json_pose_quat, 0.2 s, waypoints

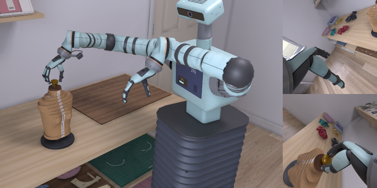R 602 -312 1077, 0 0 -100, 100 1 0, 37, tips 12 14 105, 18 64 106, 3 64 106. L 431 119 1156, 0 0 -100, -100 0 0, 81, tips 13 10 103, 18 -89 104, 3 -90 105. Base. Camera 984 1028 1668, -48 -77 -42, -86 51 6
{"right": {"position": [0.602, -0.312, 1.077], "rotation": [0.001, -0.704, -0.710, 0.002], "gripper": 0.037, "thumb": [0.012, 0.014, 0.105], "index": [0.018, 0.064, 0.106], "middle": [0.003, 0.064, 0.106]}, "left": {"position": [0.431, 0.119, 1.156], "rotation": [0.000, -0.707, 0.707, 0.000], "gripper": 0.081, "thumb": [0.013, 0.010, 0.103], "index": [0.018, -0.089, 0.104], "middle": [0.003, -0.090, 0.105]}, "base": [0.000, 0.000, 0.000]}

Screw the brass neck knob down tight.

{"right": {"position": [0.602, -0.313, 1.076], "rotation": [0.005, -0.558, -0.830, -0.002], "thumb": [0.013, 0.015, 0.105]}, "left": {"position": [0.431, 0.118, 1.156]}}
